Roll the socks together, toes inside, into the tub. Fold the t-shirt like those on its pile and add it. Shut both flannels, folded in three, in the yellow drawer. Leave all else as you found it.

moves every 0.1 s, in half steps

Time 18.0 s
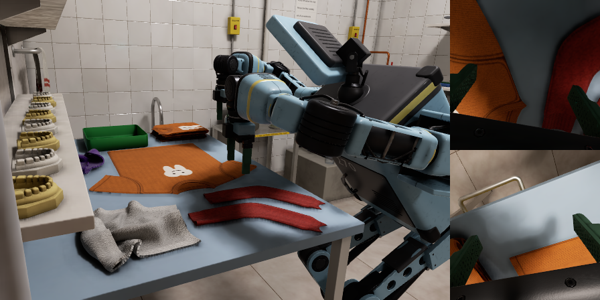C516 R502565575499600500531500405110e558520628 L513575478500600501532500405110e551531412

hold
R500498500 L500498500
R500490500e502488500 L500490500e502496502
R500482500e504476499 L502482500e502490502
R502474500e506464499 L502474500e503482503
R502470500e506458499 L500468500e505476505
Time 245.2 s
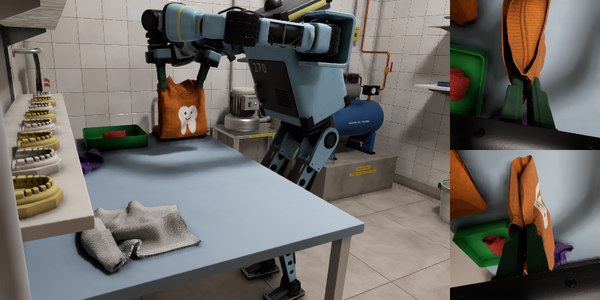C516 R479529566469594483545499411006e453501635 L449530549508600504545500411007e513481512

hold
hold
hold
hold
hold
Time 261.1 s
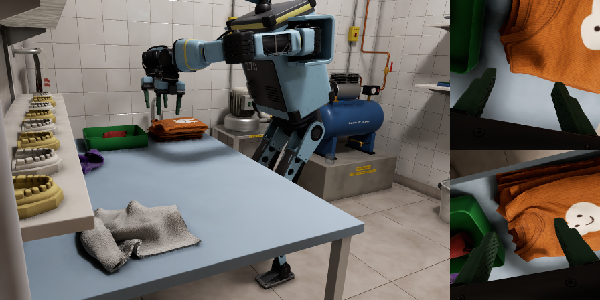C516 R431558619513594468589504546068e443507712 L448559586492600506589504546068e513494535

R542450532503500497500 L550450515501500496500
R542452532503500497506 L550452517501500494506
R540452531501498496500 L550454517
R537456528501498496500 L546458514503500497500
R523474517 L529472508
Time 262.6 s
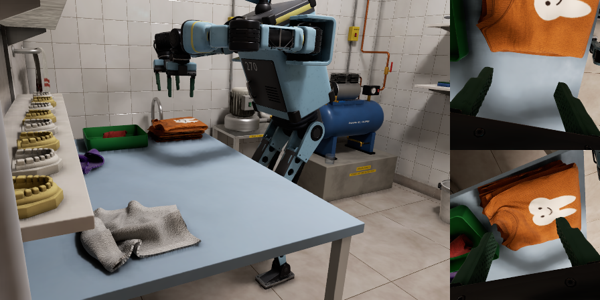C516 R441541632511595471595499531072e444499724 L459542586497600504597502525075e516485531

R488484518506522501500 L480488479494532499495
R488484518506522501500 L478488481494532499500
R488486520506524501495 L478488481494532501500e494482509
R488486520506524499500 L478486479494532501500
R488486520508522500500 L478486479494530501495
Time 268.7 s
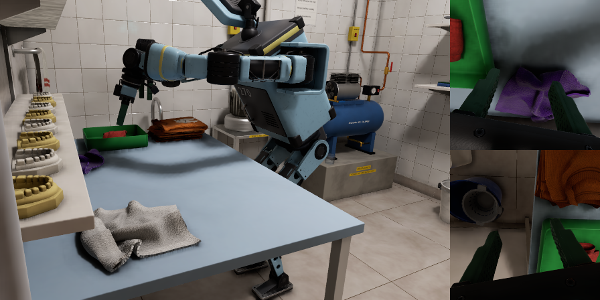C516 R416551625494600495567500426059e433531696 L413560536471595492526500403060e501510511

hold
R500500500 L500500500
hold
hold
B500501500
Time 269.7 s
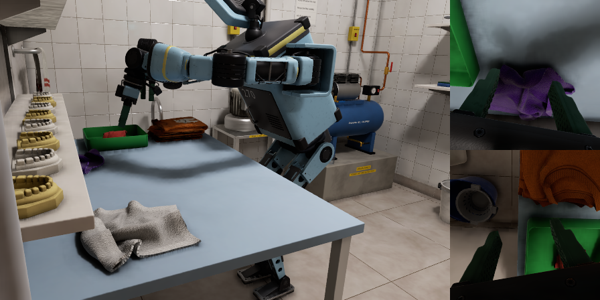C516 R420551615494600495567500426059e437532687 L418559526470595492526500404060e505510503

B501532502
B501530502
B501526501
B501521501
B501514501
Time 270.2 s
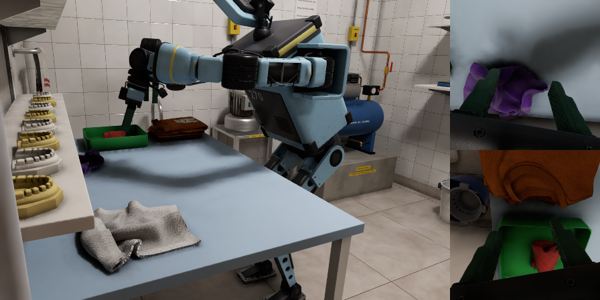C516 R426551601494600495567500426059e443532673 L424559513470595492527500404060e512510489

hold
hold
hold
hold
hold
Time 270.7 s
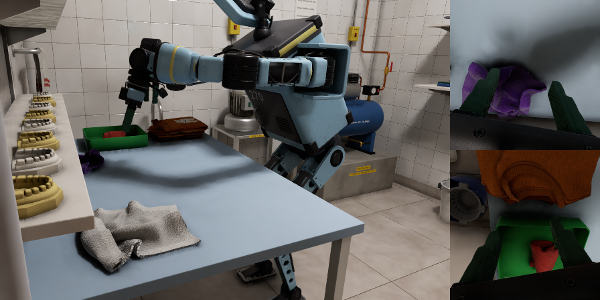C516 R426551601494600495567500426059e443532672 L424559512470595492527500404060e512510488

hold
hold
hold
R489506467495500505497e494488489 L490510479497502512495
R478512432489502512493e487476473 L482520461495506523490
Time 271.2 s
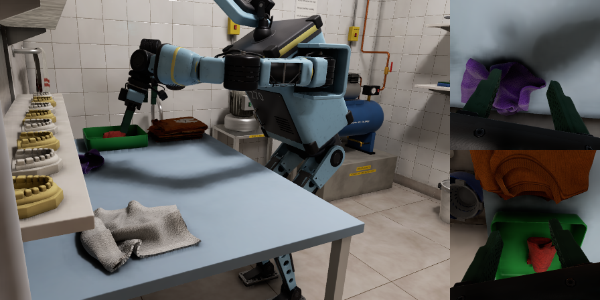C516 R425552597492599492567500426052e443531671 L423560510465593491526500403050e513510487

R473514416486502516500e486472468 L478528450494508527500
R474514419486500516496e490484463 L478526452494508527495
R472514420486500516500e491498455 L477524454494506527500
R472514418486502516496 L479524455494506527495
R472514420487502514500 L479524453494508527500
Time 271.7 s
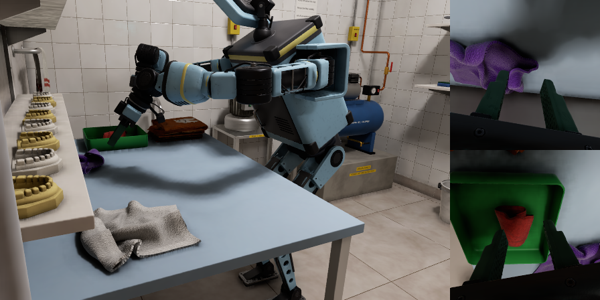C516 R417555575478596481567500425044e440528659 L417567497442581489519501402040e521518478

R472514420487500514496 L481520457495508525500
R474516421486500516500 L489512475497504516500
R474516421486502516500 L495504493
R467522425484502517500
R462532430484500517500
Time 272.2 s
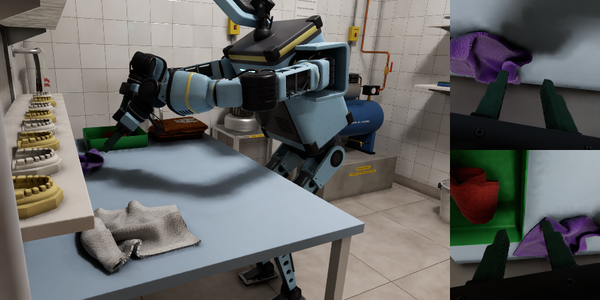C516 R409560554465589469566500425040e440531646 L415570492434574489516500401040e524521476

R461538432484500517500
R461536432484500519500e509518465
R461536432484500519500
R462532437484500517500
R478522460490500510500
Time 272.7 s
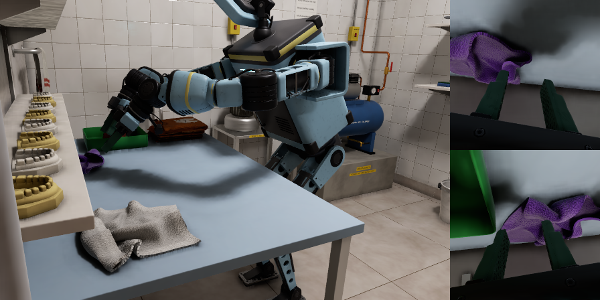C516 R400569536453578458567500425040e443537635 L415570492434575489517500401040e524521476

hold
hold
R500500502500500502500
hold
L500500498
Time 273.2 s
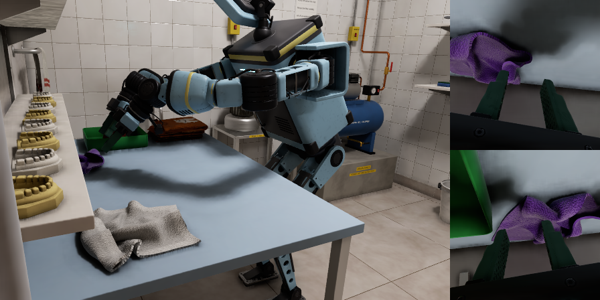C516 R399569536452576457567500425040e443538635 L415570492434575489516500401040e524521476

R498500498 L498500500
R488506489500502500500 L492504500500504502500
R478510479500504500500 L485508503499510504503
R473514474500506500500 L483510503500512502500
R473514474500506500503 L481508502500512502500
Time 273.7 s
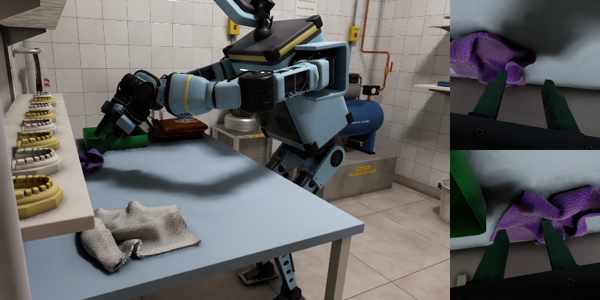C516 R395572531450577459564500423042e444537629 L412571493432573493510500400043e523522477

R472514476500504500500 L481508504499512504500
R472514476498504500500 L483510504499512504500
R472514476498506500500 L481508502500510502500
R474514476500506500500 L481510502500510502500
R484516486 L481516502
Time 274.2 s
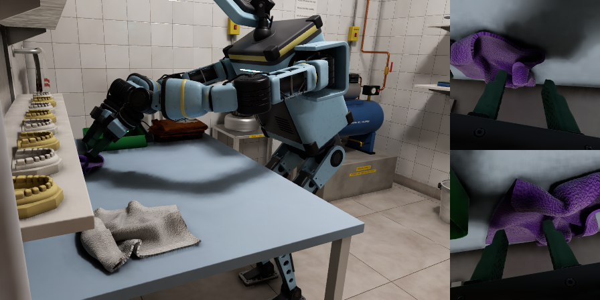C516 R388576525449577461561500421043e448536618 L407574494430572500500500400043e521524480

R495518495 L484522501
R498522500 L481522502
R498522500 L482522500
R500522500 L482522500
R500522500 L482524498
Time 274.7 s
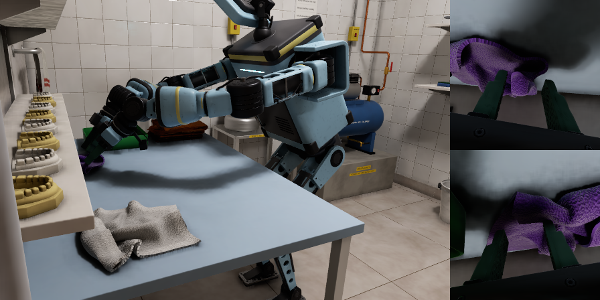C516 R387581525449577461561500421043e449538616 L402580494430572500500500400043e516527485

R500522500 L482524500
R500520500 L484522501
R500512500 L490512500
hold
hold
hold
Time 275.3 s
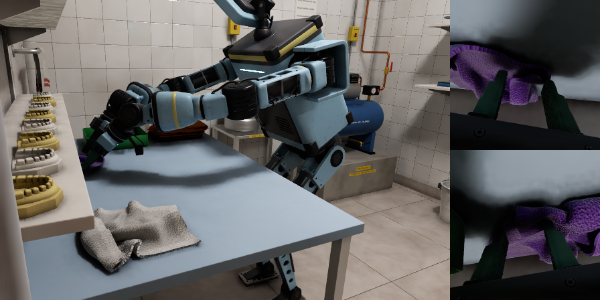C516 R387584525449576461561500421043e450539616 L399584494430572500500500400043e513530490

hold
L498506500500502500500
R500502500500500500490 L495510497500502500495
R500502498500500500493 L496510499
R503502497500500500490 L498502502500500500494
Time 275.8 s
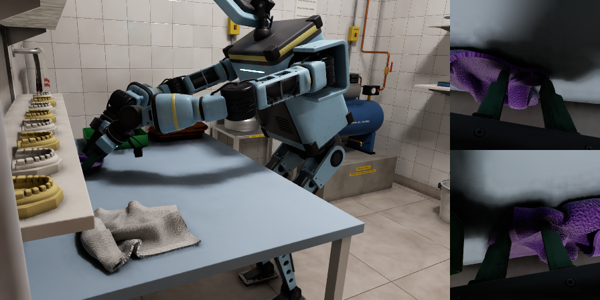C516 R387585524449576460561499421036e450539616 L398585494430572501499500400032e512531492

R503502495500500500490 L500500500
R503502495502500500490 L500500498500500500490
R503500497502500500497 L500500498500500500490
R503500495500500500490 L500500500500498500496
R504502493
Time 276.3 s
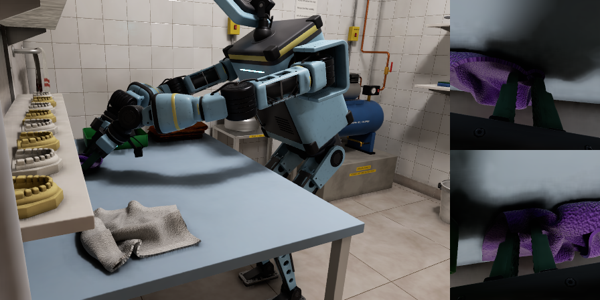C516 R388585523449576461561500421015e451539614 L399585494430572500500500400018e512530492

R503502495500500500496 L500500500500500500493
R506500493
R505500495500500500496 L498500498500500500497
R505500495e497492497
R503502495e499492496 L500500502500500500495
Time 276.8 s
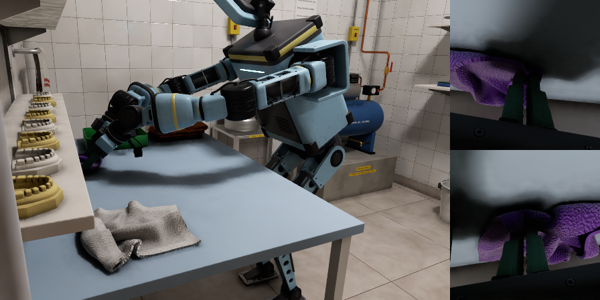C516 R389584522449576461561500421006e451539614 L398585493430572500500500400003e512530492

R503500495
R503502495
L500502498
hold
hold
hold
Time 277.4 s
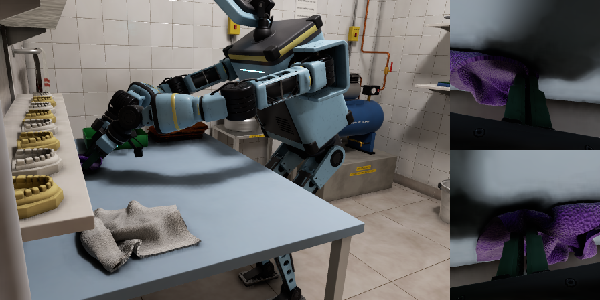C516 R390585521449576461561500421006e451538613 L398585494430572500499500400003e512530492

R507486504 L508486502
R515472507 L515472505
R517464508 L519464506
R517464508 L521466507
R516466510 L519464506
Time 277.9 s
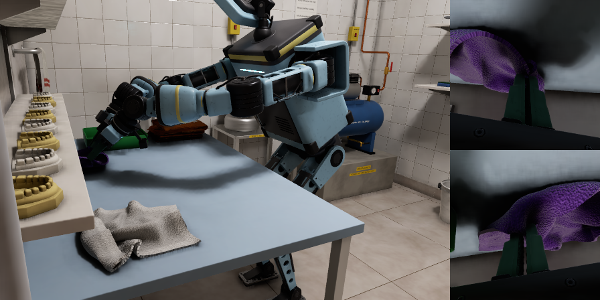C516 R394577523449576461561500421006e449537617 L403577495430572500500500400003e516527485

R516468510 L517468506
R509480506 L511480504
R504492501 L504494501
hold
hold
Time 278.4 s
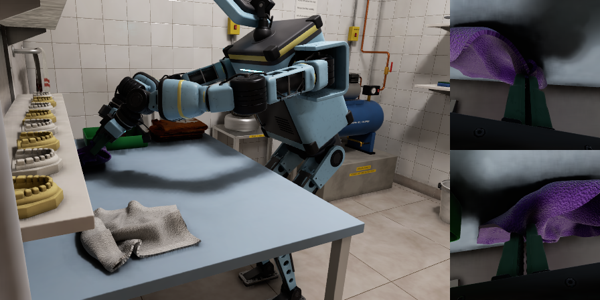C516 R396573524449576461561500420006e447537620 L405574495430572500500500400003e518524482

hold
hold
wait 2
R507480506 L514480501500498500500
R514462509500502500500 L529460500500494500500
R516450512500502502500 L535448499500494500500
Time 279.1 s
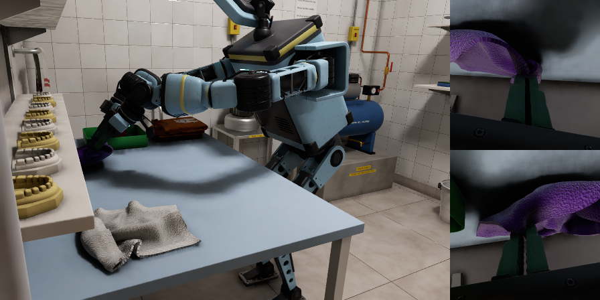C516 R397568525448576461560500420006e446536621 L408568495430572498502500400003e521522479

R518454512500502502500 L535452501500494500500
R516454514500502502500 L533454501500494498500
R516456512500502502500e489480514 L533454499500494498500
R516452510500502502500 L535452499502492500500
R516452512500502502500 L533452501502492500500
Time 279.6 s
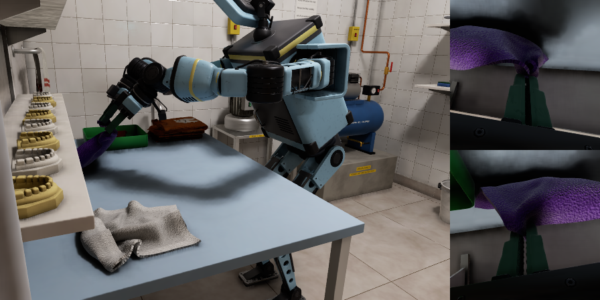C516 R402555528446575461559500419006e444531625 L418556495430572495508501400003e528516472

R512446511 L527446500500494500500
R508438512 L519438498498494500500
R508434512 L516436499500494500500
R507434514 L516436499500494498500
R505436513 L517436497500492500500
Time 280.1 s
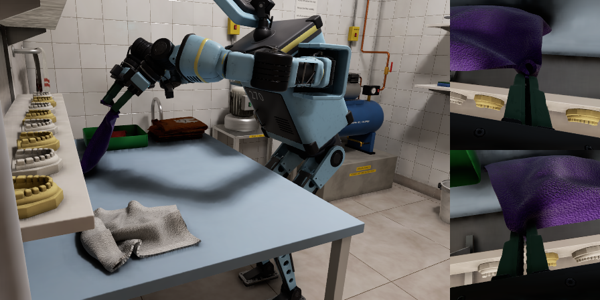C516 R404538532446574461558500419006e442525626 L423539495431572491514500401003e531508470

R506434511e494458501 L517436497500492500500
R506434511 L517436496500494500500
R505434513 L517434496500494500500
R505436515 L517436496498492498500
R506438511 L515440499498494498500
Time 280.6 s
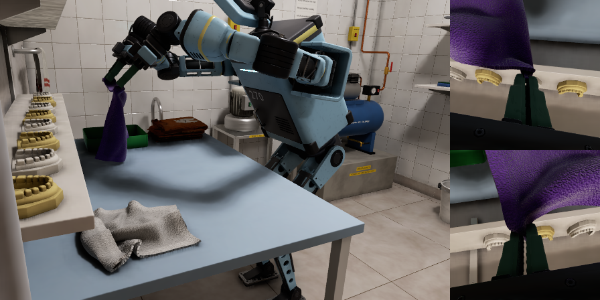C516 R406521535446575461558500419006e441515626 L427521494432572486520500402003e533499470

R505462505 L510464500500496500500
R502488500 L504486501
hold
L498500500
hold
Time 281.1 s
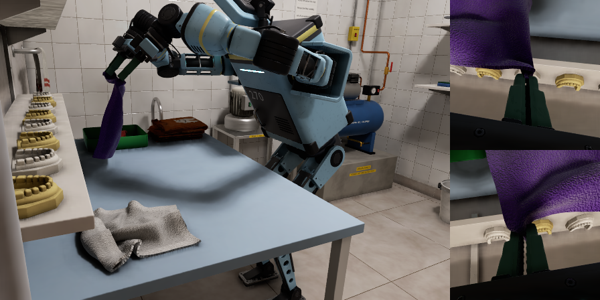C516 R406518536446575462558500419006e441512626 L428518494432572485521500402003e533497470

hold
R500500500
hold
hold
hold
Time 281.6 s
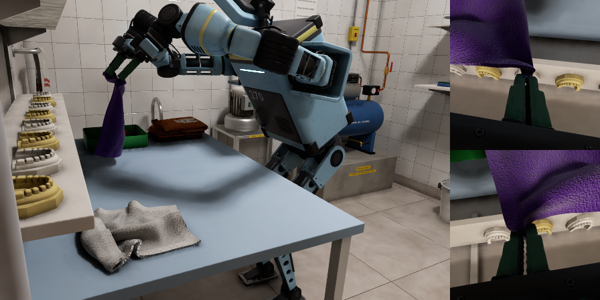C516 R406518536446575462558501419006e441512626 L428518494432572486521500402003e533497470

hold
hold
hold
hold
hold
